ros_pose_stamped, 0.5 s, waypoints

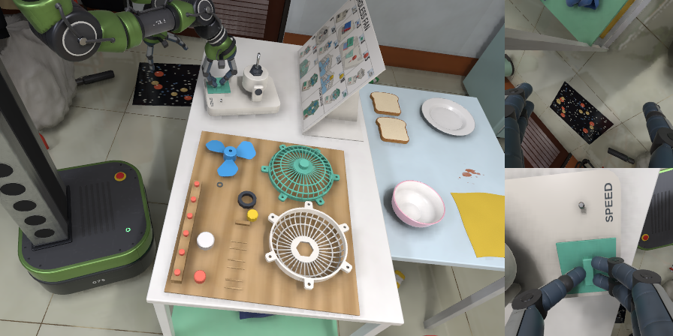R 523 -25 851, -2 -1 -100, -99 15 2, 6, tips 0 -12 144, 12 11 146, -12 11 145. L 420 307 720, 37 11 -92, -89 -25 -39, 126, tips 0 75 145, 12 -74 147, -12 -74 147. Base. Camera 258 -885 1578, 28 55 -79, 94 -32 11
right_pose: {position: {x: 0.5234, y: -0.0252, z: 0.8510}, orientation: {x: 0.653, y: -0.757, z: -0.002, w: 0.013}}
right_gripper: {position: 0.0060}
right_thumb: {thumb_x: 0.0000, thumb_y: -0.0121, thumb_z: 0.1436}
right_index: {index_x: 0.0115, index_y: 0.0111, index_z: 0.1456}
right_middle: {middle_x: -0.0115, middle_y: 0.0110, middle_z: 0.1454}
left_pose: {position: {x: 0.4205, y: 0.3075, z: 0.7195}, orientation: {x: -0.781, y: 0.593, z: -0.118, w: 0.157}}
left_gripper: {position: 0.1261}
left_thumb: {thumb_x: 0.0000, thumb_y: 0.0751, thumb_z: 0.1455}
left_index: {index_x: 0.0115, index_y: -0.0740, index_z: 0.1466}
left_middle: {middle_x: -0.0115, middle_y: -0.0740, middle_z: 0.1466}
base: {forward: 0.0000, left: 0.0000, turn_left: 0.000}

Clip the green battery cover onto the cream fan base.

right_pose: {position: {x: 0.5234, y: -0.0248, z: 0.8543}, orientation: {x: 0.653, y: -0.757, z: -0.002, w: 0.012}}
right_gripper: {position: 0.0092}
right_thumb: {thumb_x: 0.0000, thumb_y: -0.0143, thumb_z: 0.1438}
right_index: {index_x: 0.0115, index_y: 0.0135, index_z: 0.1460}
right_middle: {middle_x: -0.0115, middle_y: 0.0134, middle_z: 0.1457}
left_pose: {position: {x: 0.4199, y: 0.3075, z: 0.7193}, orientation: {x: -0.781, y: 0.593, z: -0.117, w: 0.158}}
left_index: {index_x: 0.0115, index_y: -0.0741, index_z: 0.1465}
left_middle: {middle_x: -0.0115, middle_y: -0.0741, middle_z: 0.1465}
base: {forward: -0.0001, left: -0.0002, turn_left: 0.000}
